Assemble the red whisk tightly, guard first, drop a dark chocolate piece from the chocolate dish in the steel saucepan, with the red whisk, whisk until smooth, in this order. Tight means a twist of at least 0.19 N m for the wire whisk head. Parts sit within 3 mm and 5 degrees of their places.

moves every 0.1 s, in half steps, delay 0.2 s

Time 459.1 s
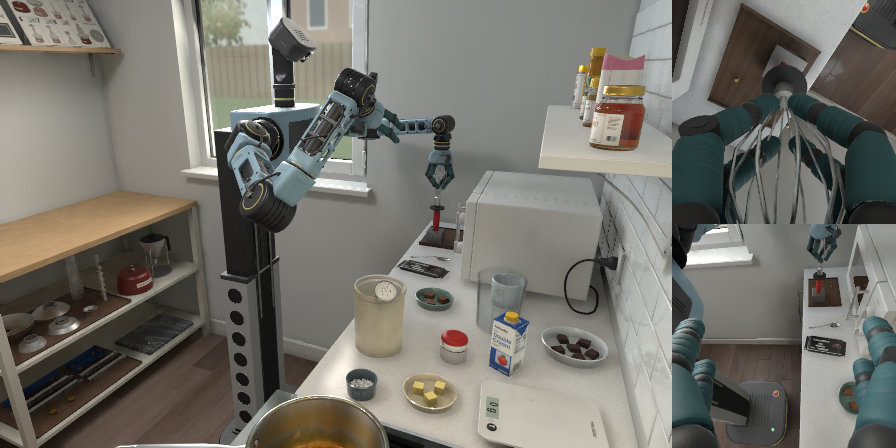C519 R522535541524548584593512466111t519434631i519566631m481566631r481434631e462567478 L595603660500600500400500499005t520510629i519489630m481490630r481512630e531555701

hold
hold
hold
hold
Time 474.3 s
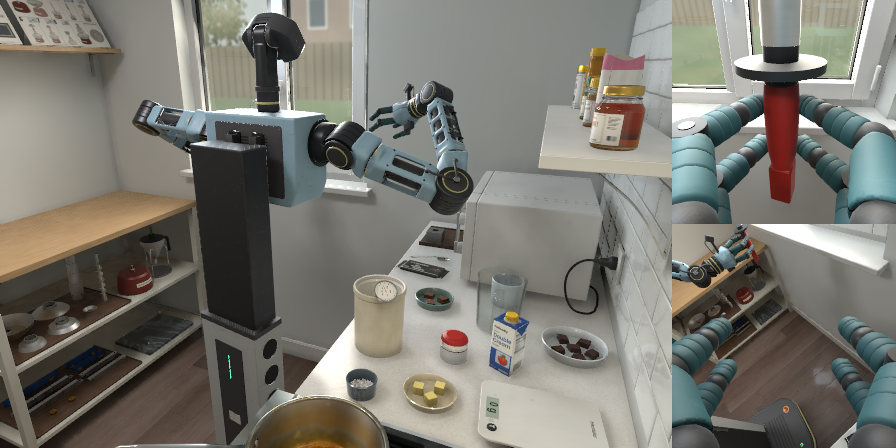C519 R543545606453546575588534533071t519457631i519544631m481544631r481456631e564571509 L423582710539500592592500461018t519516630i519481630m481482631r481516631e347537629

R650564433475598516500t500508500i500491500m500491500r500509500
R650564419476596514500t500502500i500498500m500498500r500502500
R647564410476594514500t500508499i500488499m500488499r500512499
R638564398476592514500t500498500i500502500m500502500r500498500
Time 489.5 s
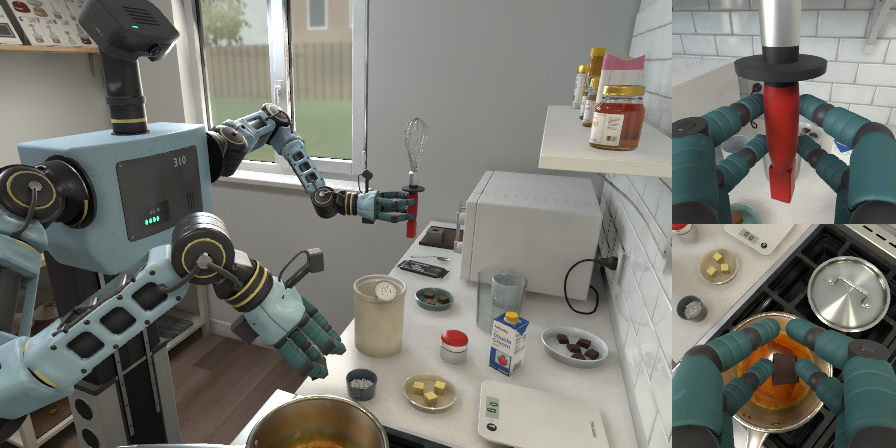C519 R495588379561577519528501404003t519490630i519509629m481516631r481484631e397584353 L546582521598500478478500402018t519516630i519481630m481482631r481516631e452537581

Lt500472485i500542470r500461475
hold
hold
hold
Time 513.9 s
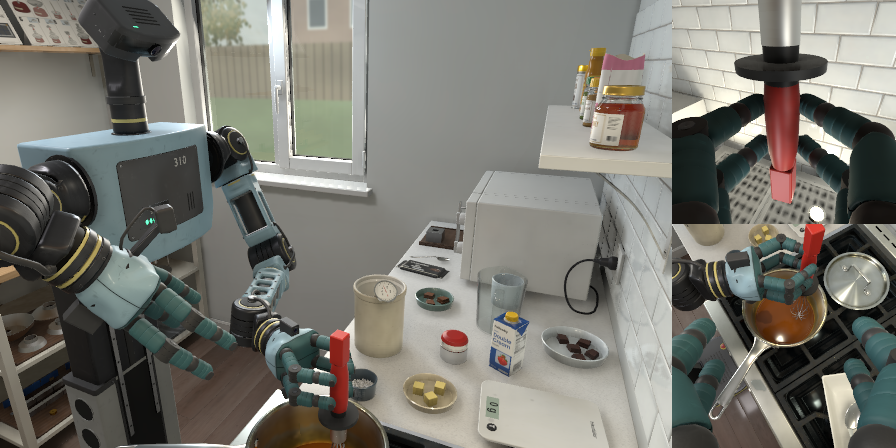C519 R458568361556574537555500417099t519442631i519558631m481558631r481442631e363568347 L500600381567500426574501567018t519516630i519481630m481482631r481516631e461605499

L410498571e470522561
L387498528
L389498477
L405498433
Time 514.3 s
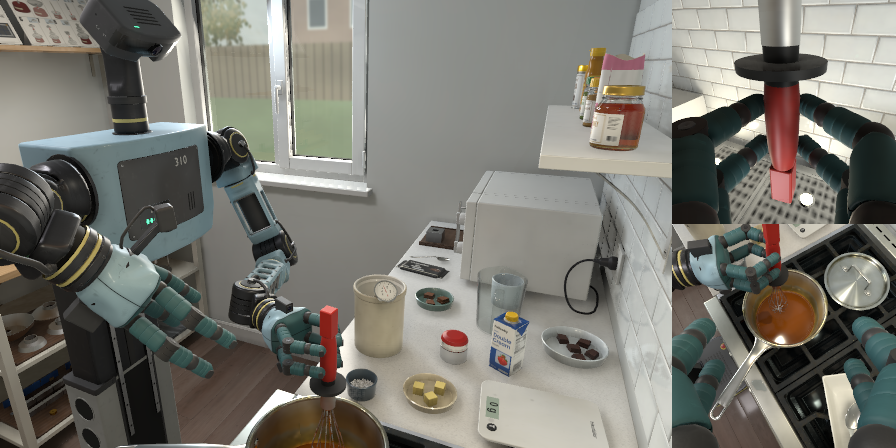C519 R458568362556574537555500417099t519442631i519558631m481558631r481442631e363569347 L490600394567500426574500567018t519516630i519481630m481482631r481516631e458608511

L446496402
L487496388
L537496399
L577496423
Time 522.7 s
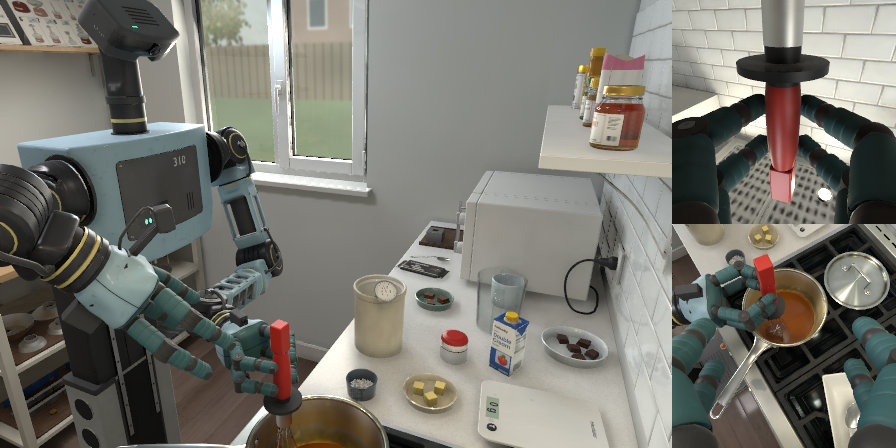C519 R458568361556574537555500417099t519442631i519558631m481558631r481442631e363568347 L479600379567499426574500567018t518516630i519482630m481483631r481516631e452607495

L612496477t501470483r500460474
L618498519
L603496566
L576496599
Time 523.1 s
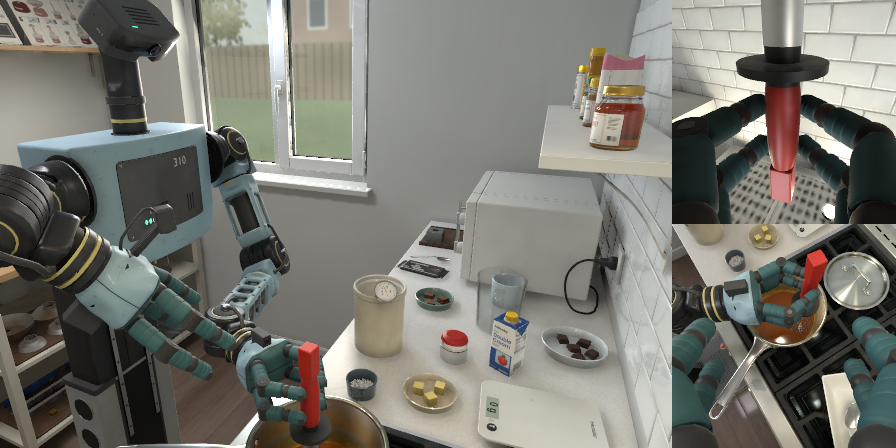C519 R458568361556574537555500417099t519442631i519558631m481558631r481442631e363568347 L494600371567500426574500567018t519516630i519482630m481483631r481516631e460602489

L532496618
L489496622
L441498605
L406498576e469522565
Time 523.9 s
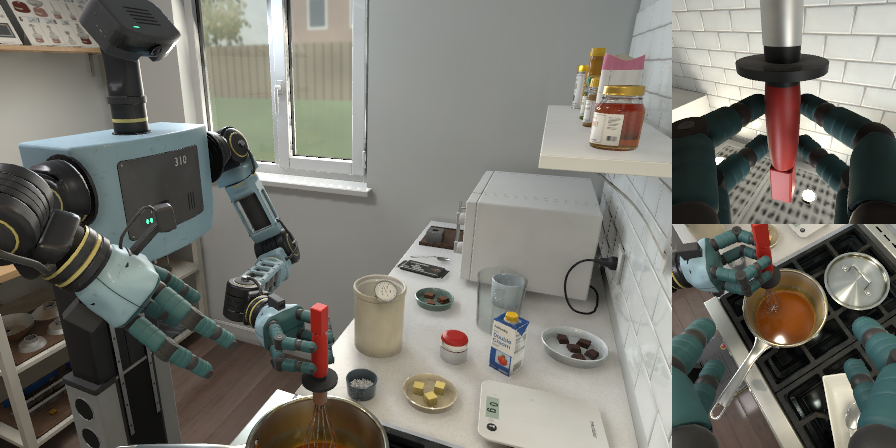C519 R458568361556574537555500417099t519442631i519558631m481558631r481442631e363568347 L484600394567500425575500567018t519516630i519482630m481483631r481516631e459608511

L466498389
L509496385
L556496403
L590496429
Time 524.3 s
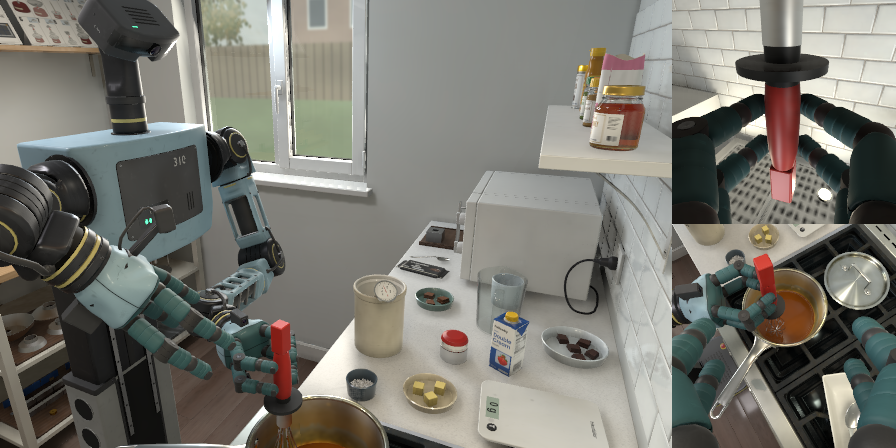C519 R458568361556574537555500417099t519442631i519558631m481558631r481442631e363568347 L479600379567499426574500567018t519516630i519482630m481483631r481516631e453607496

L612496475
L618496517e558480514
L602496565e558496558
L577496596e549508589
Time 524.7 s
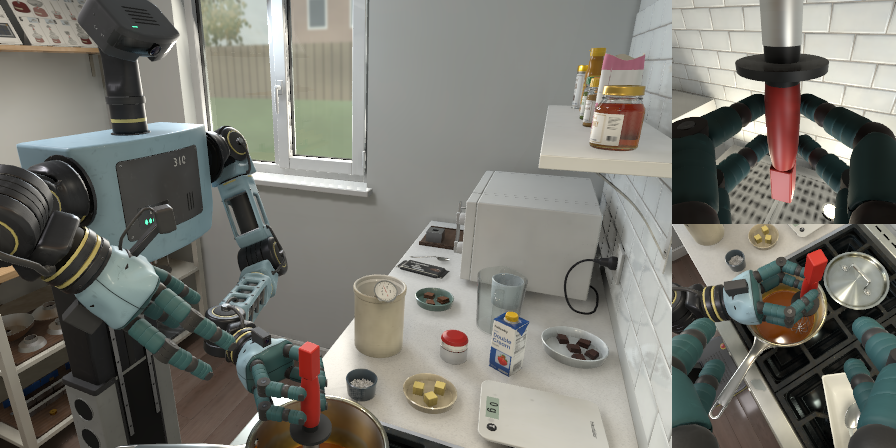C519 R458568361556574537555500417099t519442631i519558631m481558631r481442631e363568347 L494600371567500426574500567018t519516630i519482630m481483631r481516631e458603489

L532498618e528518609
L489498622e509522613
L442498604e484522596
L408498578e466524568
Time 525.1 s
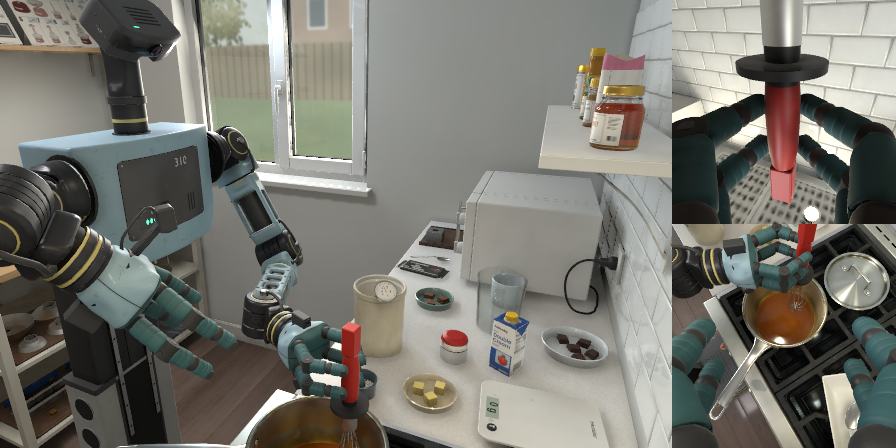C519 R458568361556574537555500417099t519442631i519558631m481558631r481442631e363569347 L501600389566500425575500566018t519516630i519482630m481483631r481516631e464605504

L385498535e451524523
L379498492e444522479
L395498445e446514434
L421498411e455502403
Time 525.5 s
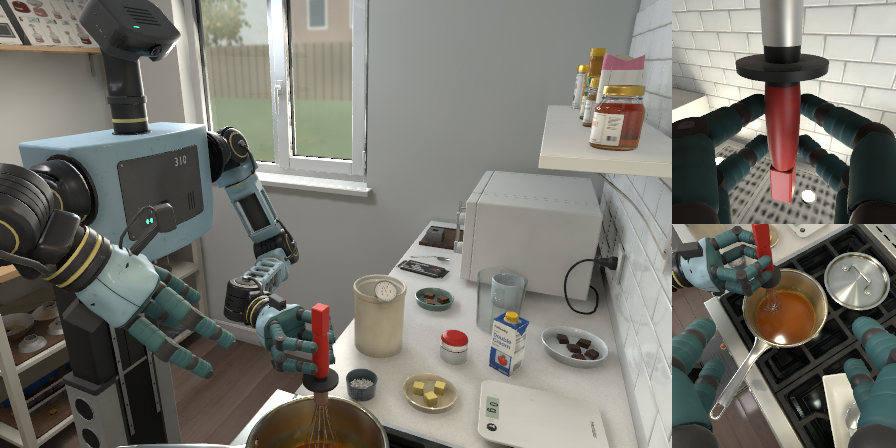C519 R458568361556574537555500417099t519442631i519558631m481558631r481442631e363568347 L487600395567500425575500567018t519516630i519482630m481483631r481516631e458608511

L465496390e472486387
L508496385
L553496402i500540474m500542471r500460473
L588496428
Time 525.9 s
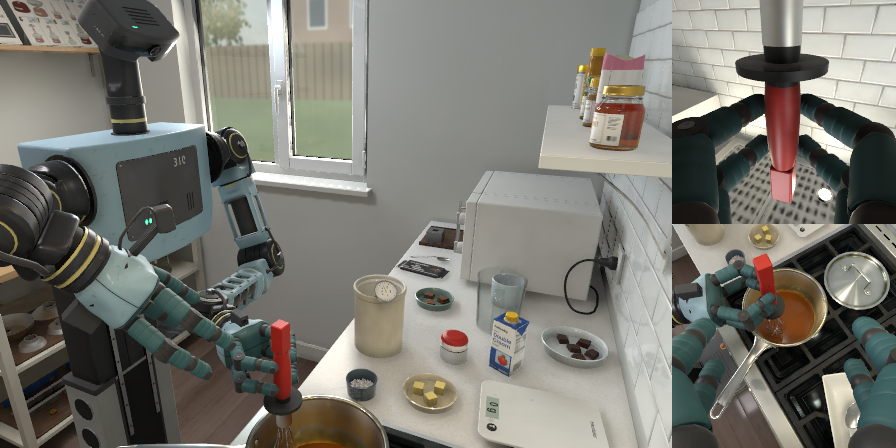C519 R458568361556574537555500417099t519442631i519558631m481558631r481442631e363568347 L479600379567499426574500567018t519516630i519482630m481483631r481516631e453607496

L611496473
L617496515
L603496562
L579496596
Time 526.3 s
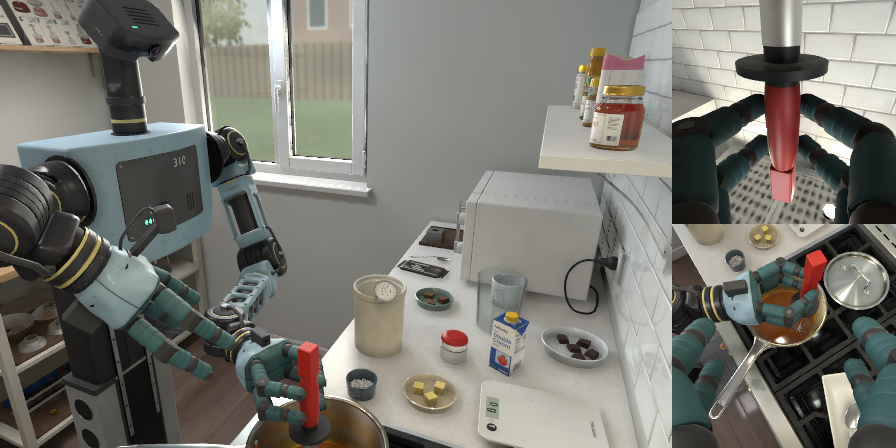C519 R458568361556574537555500417099t519442631i519558631m481558631r481442631e363568347 L493600371567500426574500567018t519516630i519482630m481483631r481516631e458603489

L535498617
L496496620e515518611
L480498591
hold
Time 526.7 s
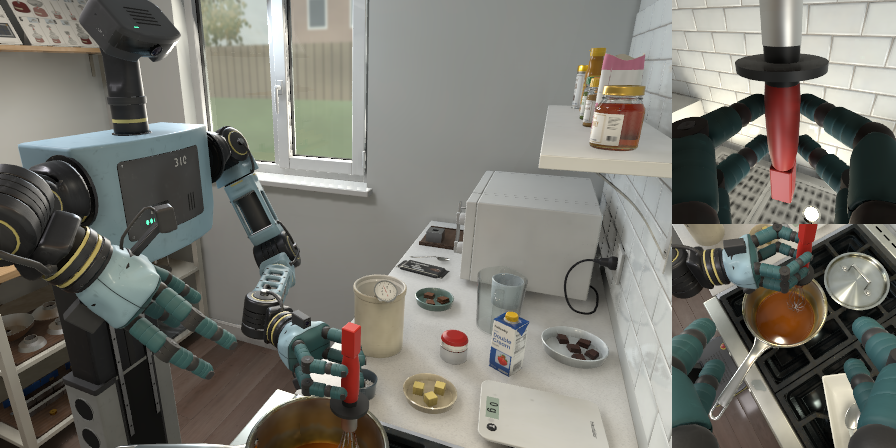C519 R458568361556574537555500417099t519442631i519558631m481558631r481442631e363569347 L502600386566500425575500566018t519516630i519482630m481483631r481516631e463605504

hold
hold
hold
L497498505
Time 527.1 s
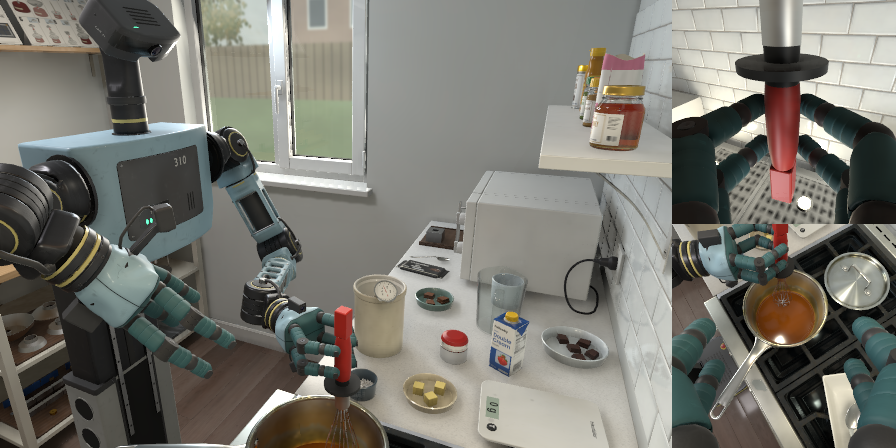C519 R458568361556574537555500417099t519442631i519558631m481558631r481442631e363568347 L500600392567500425575500567018t519516630i519482630m481483631r481516631e463606510

L492498509
L461498522
L424498530
L393498515
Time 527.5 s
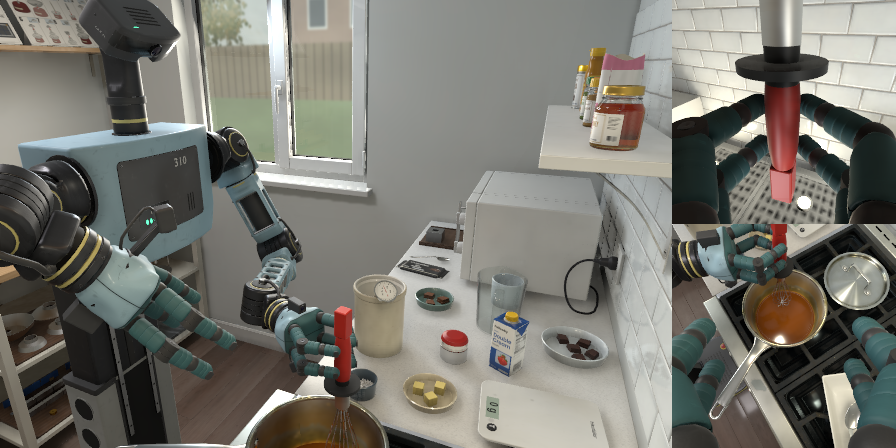C519 R458568361556574537555500417099t519442631i519558631m481558631r481442631e363568347 L499600393567500425575500567018t519516630i519482630m481483631r481516631e462606511

L382496487498500501500
L395496447
L422496413
L465496390
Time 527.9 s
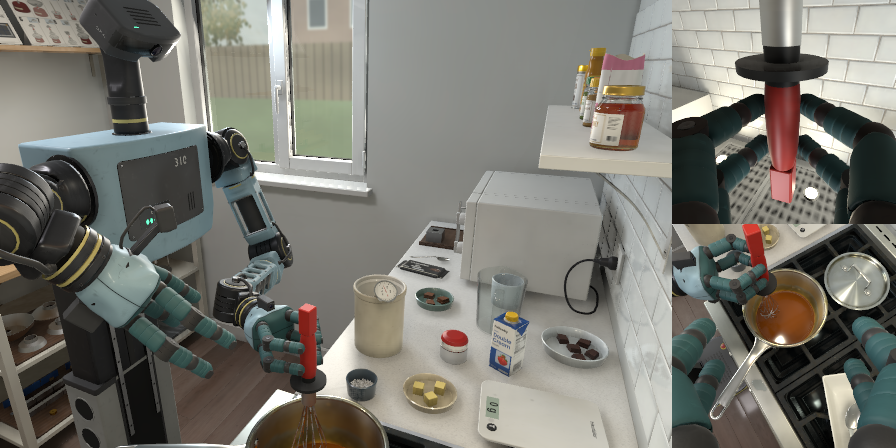C519 R458568361556574537555500417099t519442631i519558631m481558631r481442631e363568347 L483600393567500425575500567018t519516630i519482630m481483631r481516631e455609509

L507496384e503466385
L553496400e529456404
L588496428e546456430
L611498473
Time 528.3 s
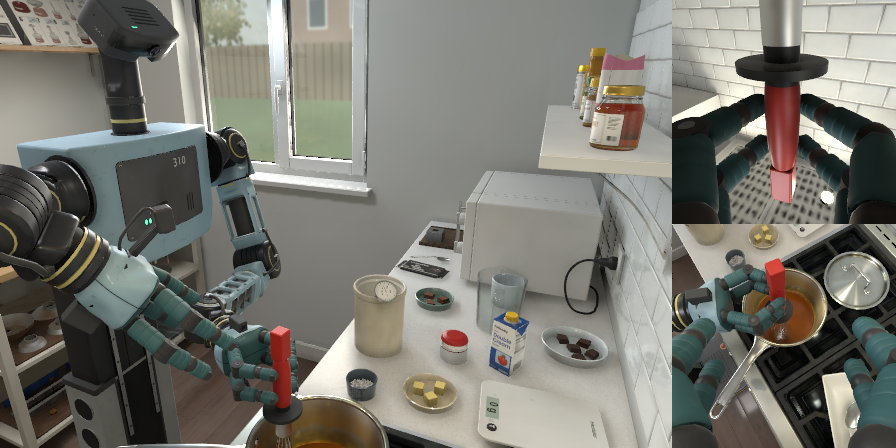C519 R458568361556574537555500417099t519442631i519558631m481558631r481442631e363568347 L481600375567499426574500567018t519516630i519481630m481483631r481516631e453606492

L619496515
L605498559
L578496594
L535498617
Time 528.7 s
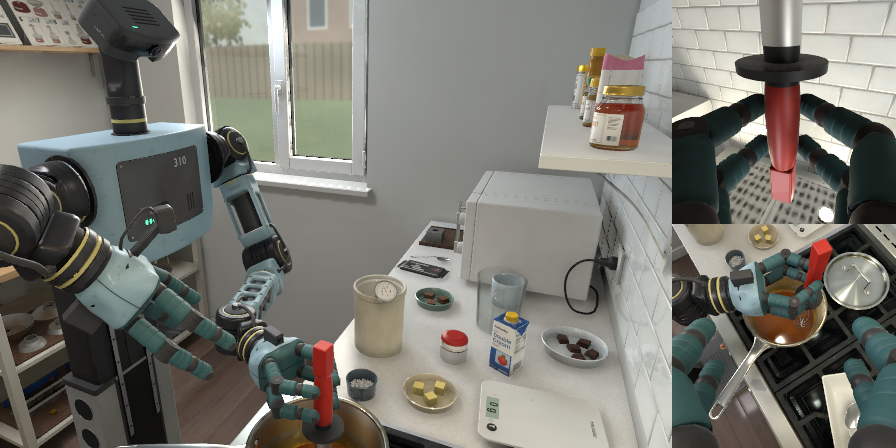C519 R458568361556574537555500417099t519442631i519558631m481558631r481442631e363568347 L499600375567500425575500567018t519516630i519481630m481483631r481516631e461603491

L493498623
L446496607
L411496581t499470483i501540474m501542471r501460472e471522571
L388496538e458520525
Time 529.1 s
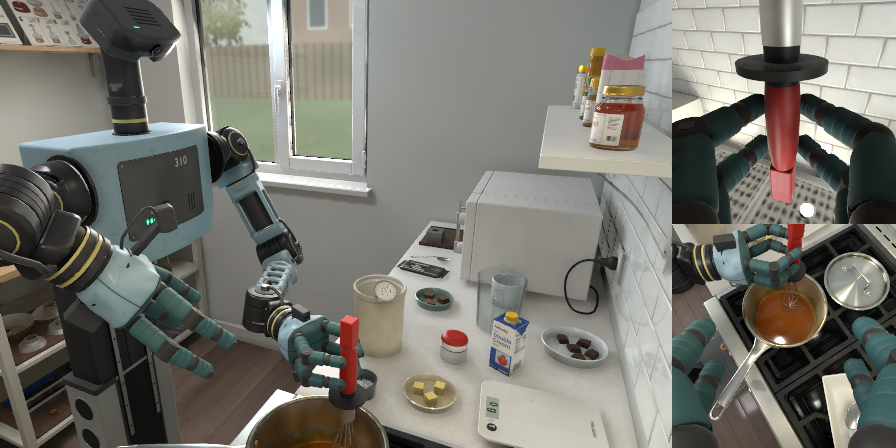C519 R458568361556574537555500417099t519442631i519558631m481558631r481442631e363569347 L500600391566500425575500566018t519516630i519482630m481483631r481516631e463606508

L380498496e449518481
L394498449e449512437
L418498414
L461498391
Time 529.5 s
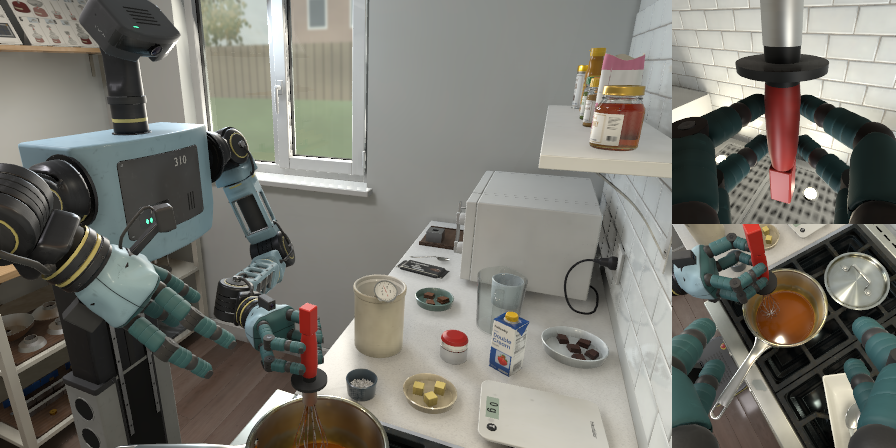C519 R458568361556574537555500417099t519442631i519558631m481558631r481442631e363568347 L483600393567500425575500567018t518516630i519482630m481482631r481516631e456609509

L503496385
L551496400
L587496426
L610498469
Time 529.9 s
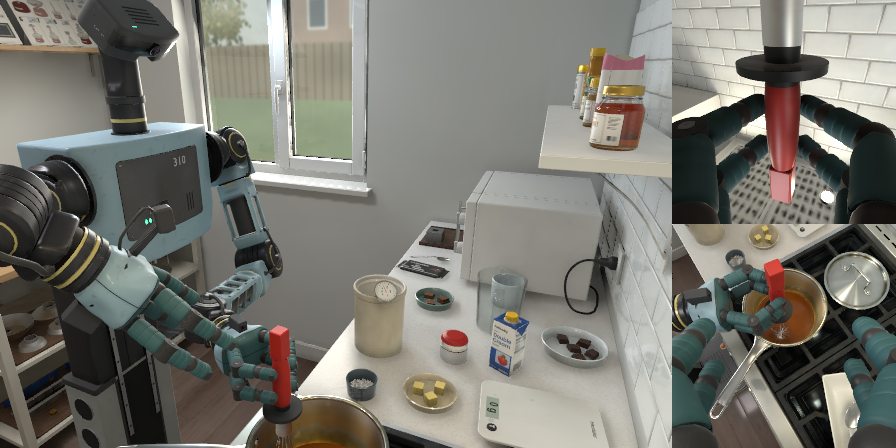C519 R458568361556574537555500417099t519442631i519558631m481558631r481442631e363568347 L481600375567499426574500567018t518516630i519482630m481482631r481516631e453606492

L618498513
L605498560
L581496595
L537496616e532516607
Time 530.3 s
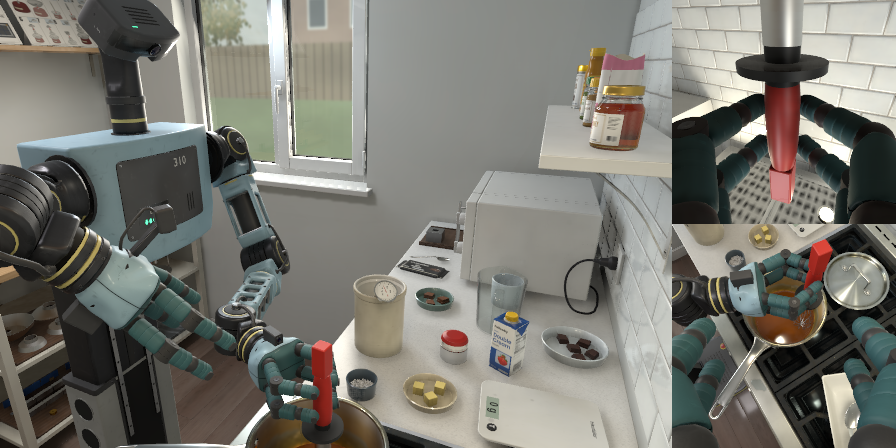C519 R458568361556574537555500417099t519442631i519558631m481558631r481442631e363568347 L499600375567500425575501567018t518516630i519482630m481482631r481516631e459603491

L495496622e515518611
L447498607
L411498581
L388498538
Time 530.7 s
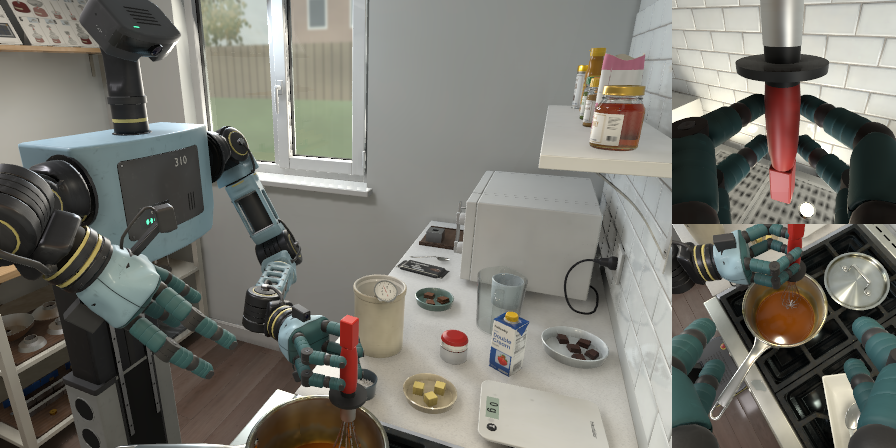C519 R458568361556574537555500417099t519442631i519558631m481558631r481442631e363569347 L500600390566500425575500566018t518516630i519482630m481482631r481516631e463606508

L380498496
L392496450
L417498416
L460496393
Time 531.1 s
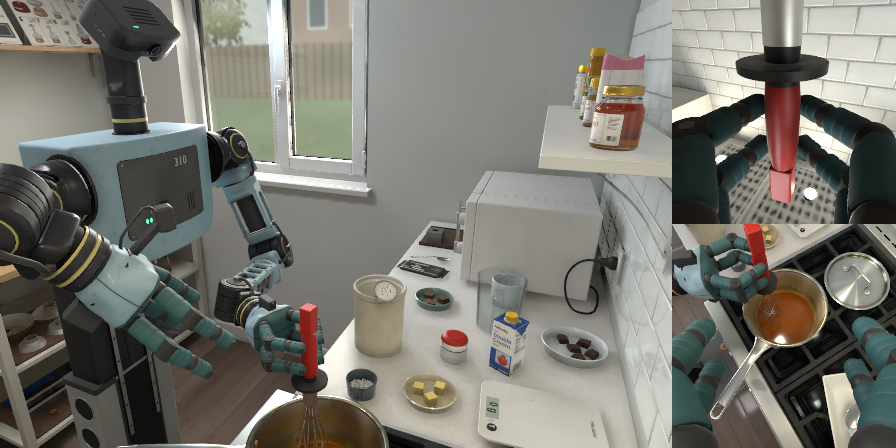C519 R458568361556574537555500417099t519442631i519558631m481558631r481442631e363568347 L483600393567500425575500567018t518516630i519482630m481482631r481516631e455609509

L503496385e503468385
L548496399e528458402
L584496425e544456426
L609496467e542470469
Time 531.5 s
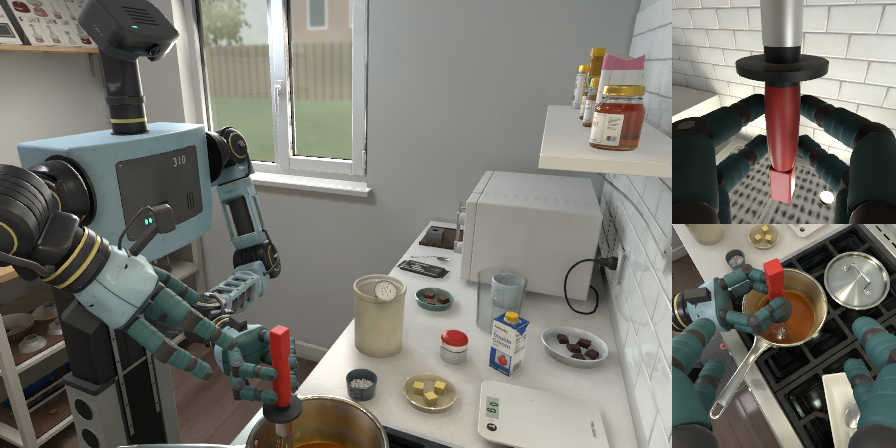C519 R458568361556574537555500417099t519442631i519558631m481558631r481442631e363568347 L482600374567499426574500567018t518516630i519482630m481482631r481516631e453606493

L620496510
L606498557
L582498593
L539498616
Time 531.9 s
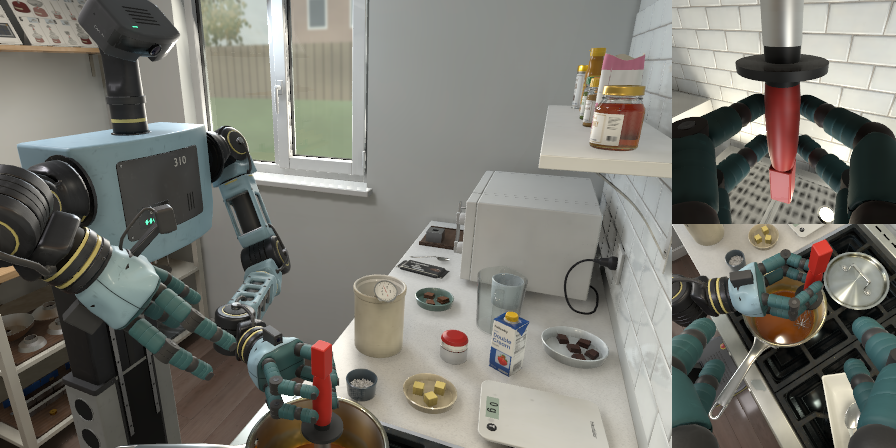C519 R458568361556574537555500417099t519442631i519558631m481558631r481442631e363568347 L499600375567500425575500567018t518516630i519482630m481482631r481516631e459603491

L503496620
L485498592
L485496556
hold
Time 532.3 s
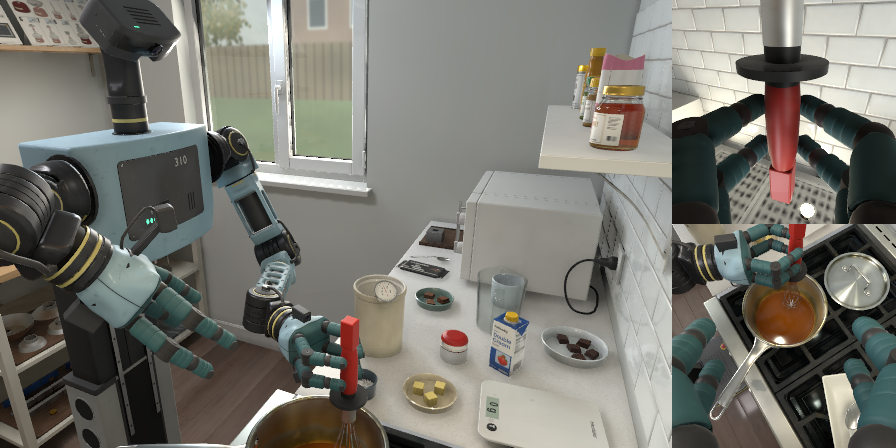C519 R458568361556574537555500417099t519442631i519558631m481558631r481442631e363569347 L501600390566500425575501566018t518516630i519482630m481482631r481516631e462606507

hold
hold
hold
hold
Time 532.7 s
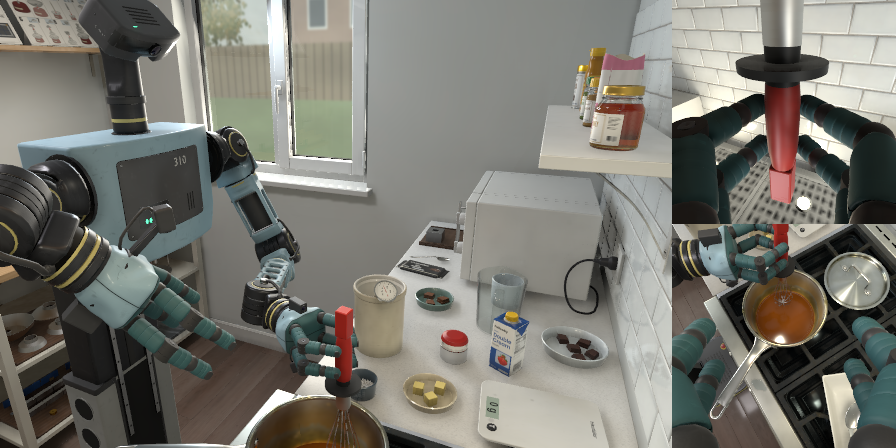C519 R458568361556574537555500417099t519442631i519558631m481558631r481442631e363568347 L500600392567500425575500567018t518516630i519482630m481482631r481516631e462606510

Le516492499
Le533484497
L491500505e534482501
L460500520e506498513
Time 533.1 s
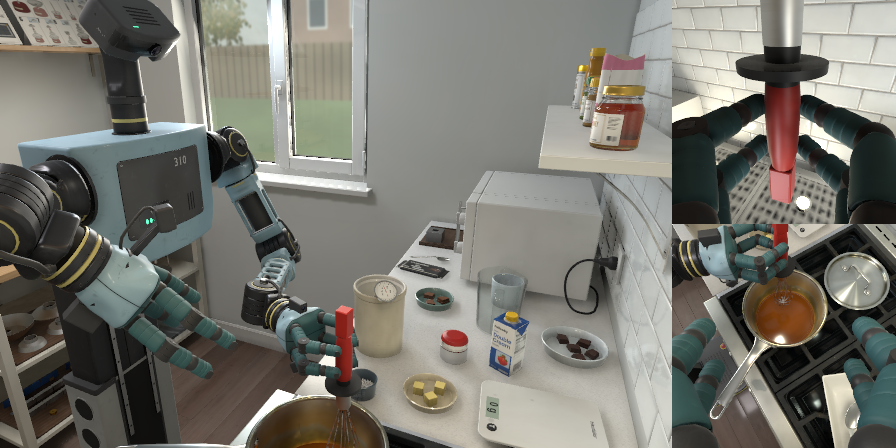C519 R458568361556574537555500417099t519442631i519558631m481558631r481442631e363568347 L500600392567500425575500567018t518516630i519482630m481482631r481516631e464606510

L424500530e479512520
L392498518
L382498489500498500500
L393498447
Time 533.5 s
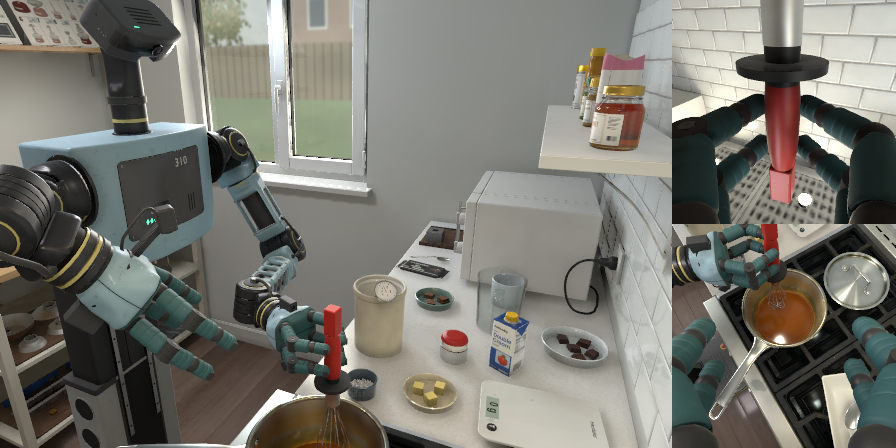C519 R458568361556574537555500417099t519442631i519558631m481558631r481442631e363568347 L492600395567500425575500567018t518516630i519482630m481482631r481516631e463606512

L422498413
L465498390
L507496384
L553496400500502500500
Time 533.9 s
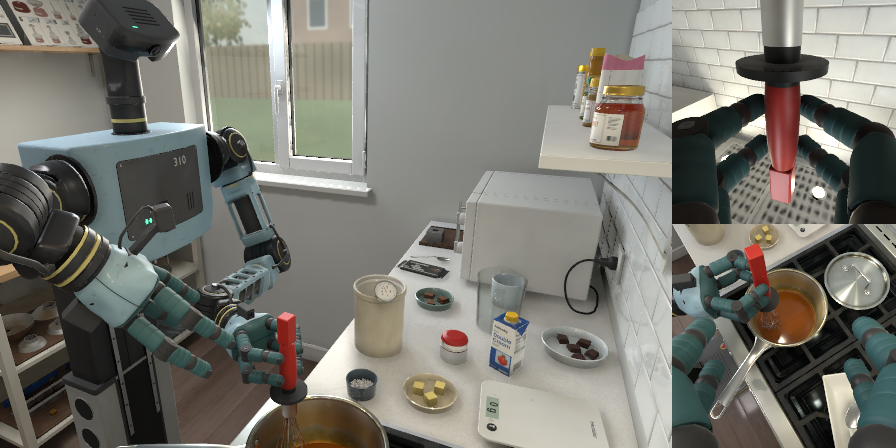C519 R458568361556574537555500417099t519442631i519558631m481558631r481442631e363568347 L479600384568500426574500568018t518516630i519482630m481482631r481516631e455608500

L586496429
L609496472
L617498515e557478512
L607498561e559494556
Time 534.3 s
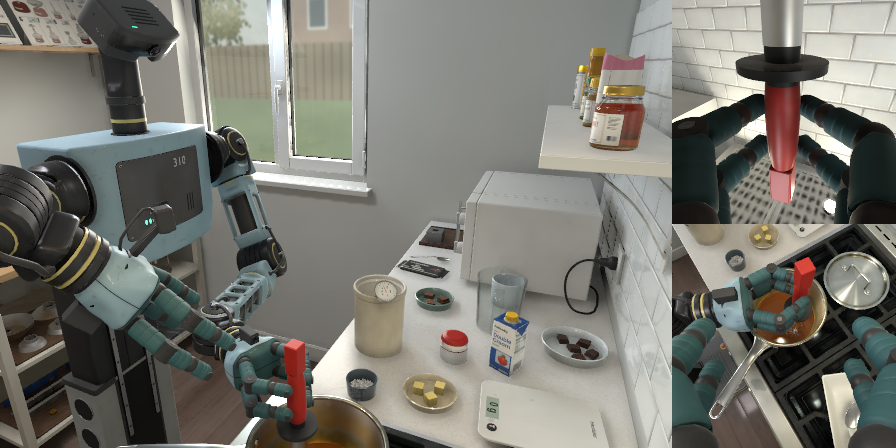C519 R458568361556574537555500417099t519442631i519558631m481558631r481442631e363568347 L491600370567499426574500567018t518516630i519482630m481482631r481516631e457603488

L581498595e551506588
L537496616e532516607
L492496621
L446496607
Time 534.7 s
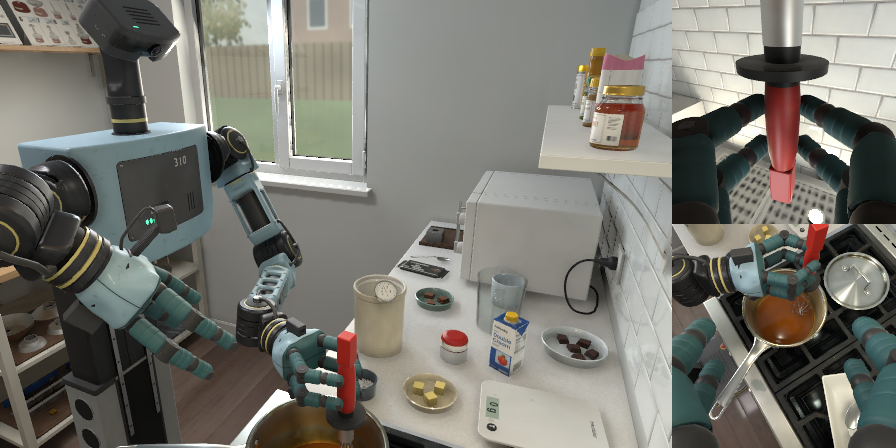C519 R458568361556574537555500417099t519442631i519558631m481558631r481442631e363568347 L503600384567500426574500567018t518516630i519482630m481482631r481516631e465603499

L409496581
L386498539
L380498494
L394498449
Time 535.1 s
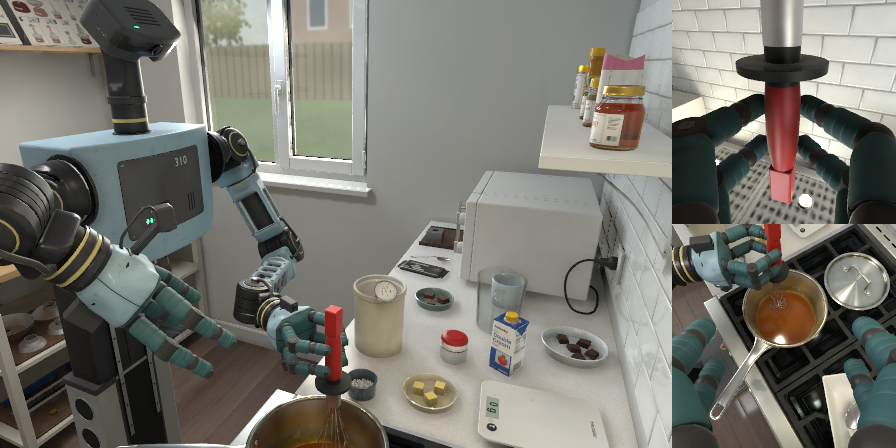C519 R458568361556574537555500417099t519442631i519558631m481558631r481442631e363569347 L492600395567500425575500567018t518516630i519482630m481482631r481516631e462607512

L420496413e457502405
L461498391e475486388
L503496385
L551496400
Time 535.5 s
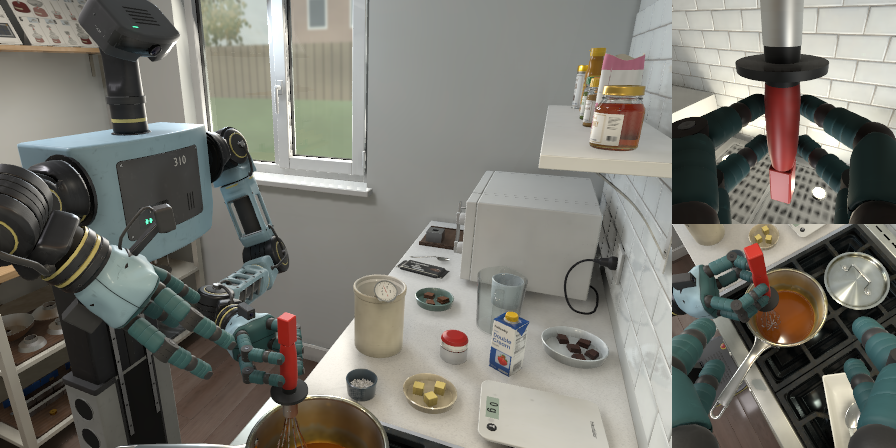C519 R458568361556574537555500417099t519442631i519558631m481558631r481442631e363568347 L479600384567500426574500567018t518516630i519482630m481482631r481516631e454608500

L585496427
L610496469
L618498511
L607498559
